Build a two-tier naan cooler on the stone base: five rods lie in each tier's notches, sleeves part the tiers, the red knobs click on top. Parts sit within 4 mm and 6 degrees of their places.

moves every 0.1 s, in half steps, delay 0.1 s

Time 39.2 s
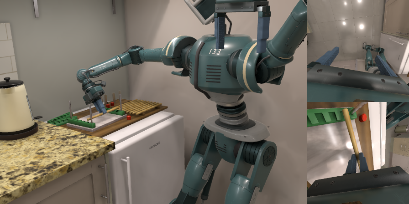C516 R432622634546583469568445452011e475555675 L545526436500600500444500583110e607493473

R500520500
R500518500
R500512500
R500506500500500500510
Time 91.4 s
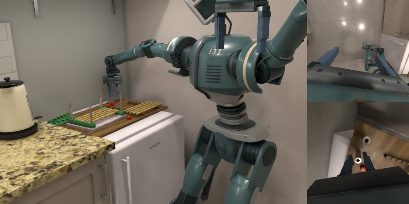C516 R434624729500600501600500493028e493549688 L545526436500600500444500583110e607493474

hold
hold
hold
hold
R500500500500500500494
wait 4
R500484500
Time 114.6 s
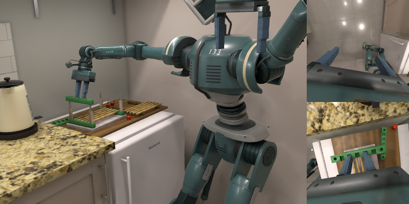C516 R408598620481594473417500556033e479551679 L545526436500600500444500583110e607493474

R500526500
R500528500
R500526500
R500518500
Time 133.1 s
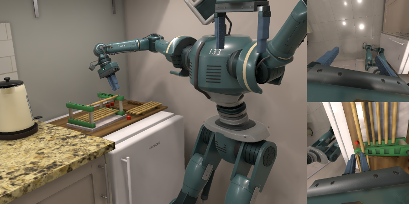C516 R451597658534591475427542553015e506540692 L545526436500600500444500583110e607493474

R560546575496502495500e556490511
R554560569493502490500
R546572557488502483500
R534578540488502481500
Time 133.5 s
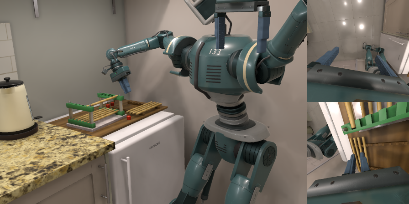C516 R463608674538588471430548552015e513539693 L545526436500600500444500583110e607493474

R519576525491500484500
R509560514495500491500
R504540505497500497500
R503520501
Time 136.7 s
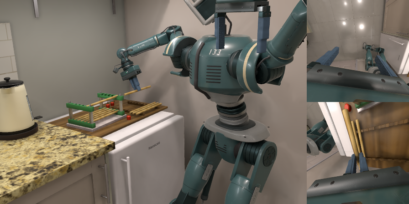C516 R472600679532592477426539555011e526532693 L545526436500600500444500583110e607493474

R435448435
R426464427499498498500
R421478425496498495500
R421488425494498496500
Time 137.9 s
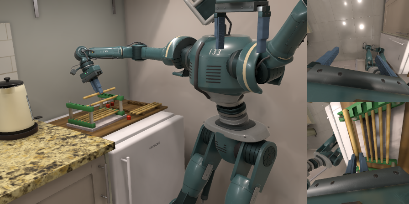C516 R427599635539588474427547550011e476554676 L545526436500600500444500583110e607493474

R495518497
hold
hold
hold
R504508505
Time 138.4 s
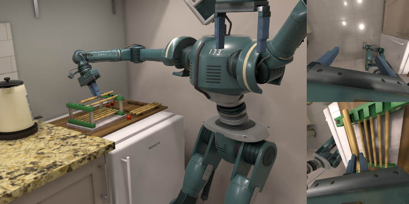C516 R426600635539589474427546550011e475554676 L545526436500600500444500583110e607493474

R507516510
R505520509
R501520504
R500516500
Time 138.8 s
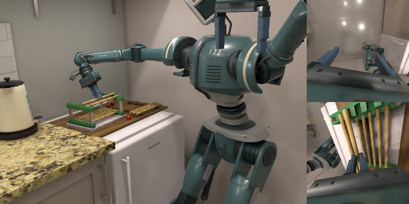C516 R427605637539589474427546550011e476554677 L545526436500600500444500583110e607493474

R499510498500500500504
hold
R500502500
hold
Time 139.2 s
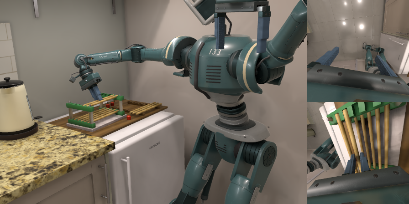C516 R427606637538589474427546550015e476554677 L545526436500600500444500583110e607493474

hold
hold
R497484503
R494464506
R499444511501500504500
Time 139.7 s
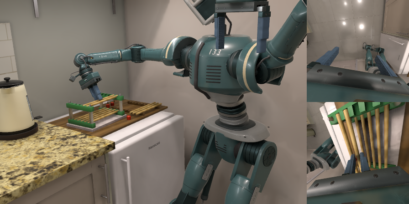C516 R427602637538589474427546550015e476554676 L545526436500600500444500583110e607493474

R516436516504500505500
R543450537506502506500
R566474554506502506500e578448553
R580498567504502507500
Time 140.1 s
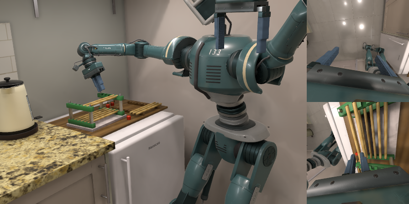C516 R435592644534591478425541553015e486546683 L545526436500600500444500583110e607493474

R583514570502502506500
R583526568499502498500
R580534567496502493500
R576544566490502489500
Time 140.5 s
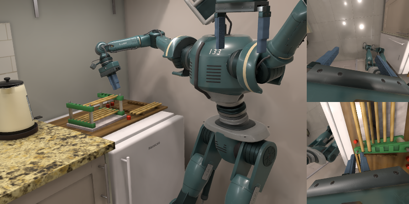C516 R452597659533591477426541554015e505535691 L545526436500600500444500583110e607493474

R573550563489502485500e549488509
R569560558488502483500e532500507
R563570551488502483500e514506504
R549578541491502486500e496510501
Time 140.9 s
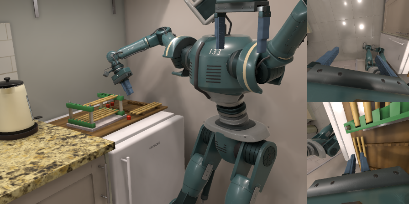C516 R469612672544583467433555550015e512534692 L545526436500600500444500583110e607493474

R533578529494502489500e483514499
R518562515496500495500e479516499
R506542504e483514499
R500520500
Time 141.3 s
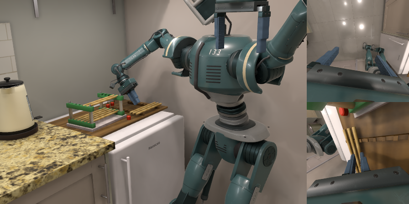C516 R472623675547581465435559549015e509537692 L545526436500600500444500583110e607493474

hold
hold
hold
R508506506
R518512509
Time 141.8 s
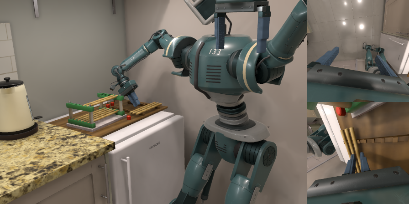C516 R472624675546581465435558549015e509537692 L545526436500600500444500583110e607493474

R528518514
R532522515
R528520514
R518512509
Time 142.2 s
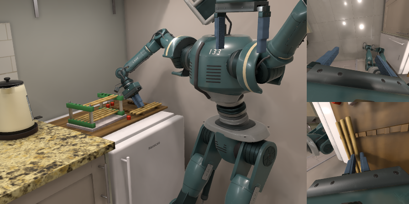C516 R478628678546581465435558549015e511536692 L545526436500600500444500583110e607493474

R510506505
R505504503
R503502501
hold
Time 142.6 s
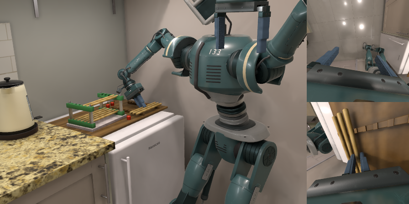C516 R480629679547581465435558549015e511536692 L545526436500600500444500583110e607493474

R500500500500500500494
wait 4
R500500500500500500497
hold
hold
R500482500
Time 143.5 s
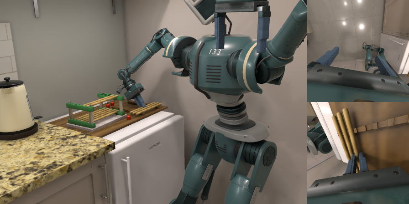C516 R480629679547581465435558549011e511536692 L545526436500600500444500583110e607493474

R500458500503500501500
R500430500507500508500
R497408499511500515500e570454496
R492396494515500520500e573456493
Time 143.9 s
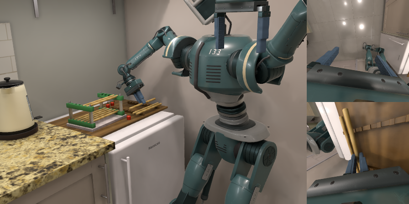C516 R480618679543584468433554551011e520529692 L545526436500600500444500583110e607493474

R481398485515500520500
R459412471511500515500
R437428455506498506500
R421448444
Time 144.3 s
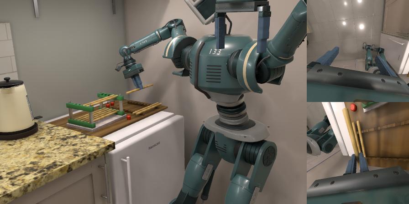C516 R472596673532592477426539555011e525523690 L545526436500600500444500583110e607493474

R413466440497498499500
R408480437495498497500
R408490435496498495500
R408498435496498493500
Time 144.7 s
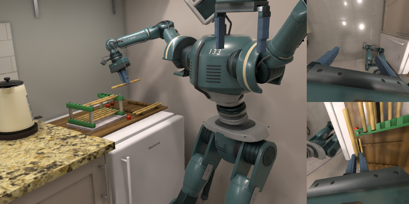C516 R452591660534591476426541553011e506529689 L545526436500600500444500583110e607493474

R408506435496498493500
R410512435494498496500
R410518436497498497500
R416524441
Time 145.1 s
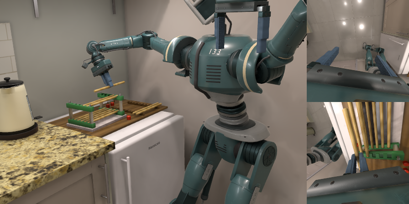C516 R435592648538589474427546551011e484545682 L545526436500600500444500583110e607493474

R427532448
R451532465
R476528485
R492518496
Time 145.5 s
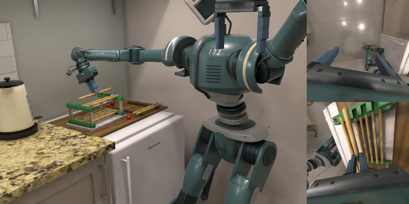C516 R422599639539588474428547551011e473558673 L545526436500600500444500583110e607493474

hold
R500502500498498501500
hold
R498498501500500500500
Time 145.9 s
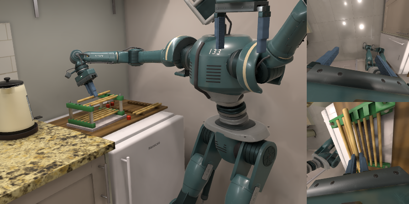C516 R422600639539588474427547550011e473558673 L545526436500600500444500583110e607493474

hold
R500500500
R503502501
R504508505
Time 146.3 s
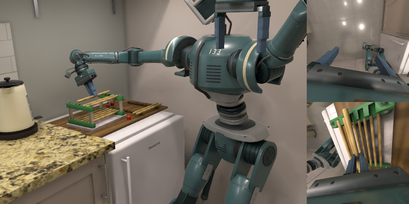C516 R422600639539589474427547550011e473558673 L545526436500600500444500583110e607493474

R505516509
R504520507
R501520504
R500516500
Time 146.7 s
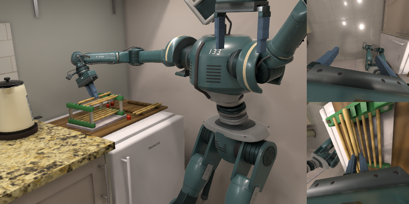C516 R423604640539589474427547550011e474558674 L545526436500600500444500583110e607493474

R500510500500500500504
R500504500
hold
hold
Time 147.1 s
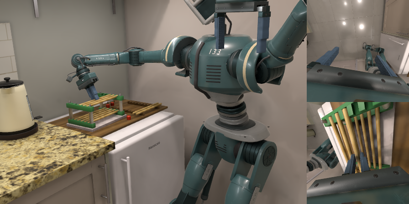C516 R423606640539588474427547550015e474558674 L545526436500600500444500583110e607493474

R495482504501500502500
R494464506501500504500
R503444510505500509500
R519436515508500512500
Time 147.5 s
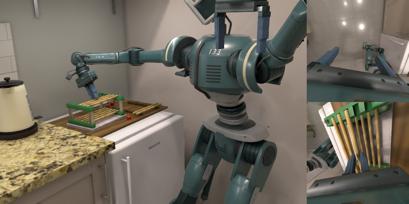C516 R422599641536590475426543551015e474556675 L545526436500600500444500583110e607493474

R550448530509502514500
R577472544507502508500e589414560
R595496553502502499500
R597514555493502492500
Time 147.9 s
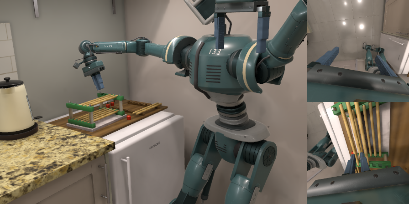C516 R434592648529593480423536554015e491540685 L545526436500600500444500583110e607492474

R598528557490502489500
R597534555489502487500
R595542553491502484500
R588550552491502484500
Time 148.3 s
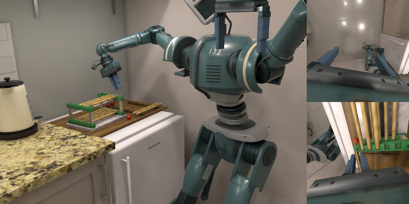C516 R457599661538588473428547552015e507529689 L545526436500600500444500583110e607493474

R583560549489502487500
R577568543492502488500e527502506
R561578533494502489500
R541580524495500491500
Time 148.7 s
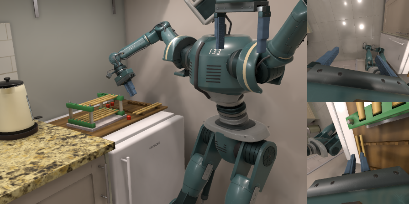C516 R472611669544583467433555550015e512528690 L545526436500600500444500583110e607493474

R521566514
R508544506
R501522502
hold
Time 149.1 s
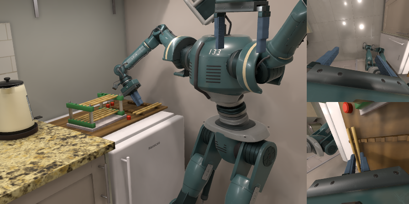C516 R476623672547581465435558549015e508532690 L545526436500600500444500583110e607493474

hold
hold
R509504503
R520512508500502500500
R528520514
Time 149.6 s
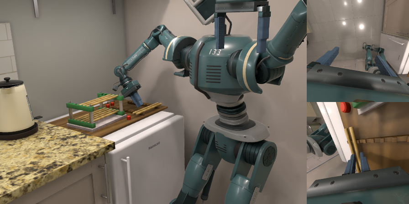C516 R478625673547581465435558549015e509531690 L545526436500600500444500583110e607493474

R530522515
R525518513
R518512509
R510508505
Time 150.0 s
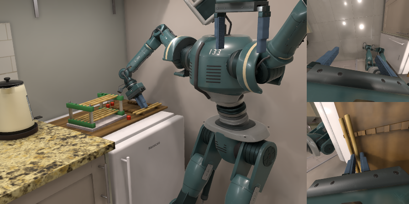C516 R483628675546581465435558549015e510531691 L545526436500600500444500583110e607493474

R505504503
hold
hold
R500500500500500500494
hold
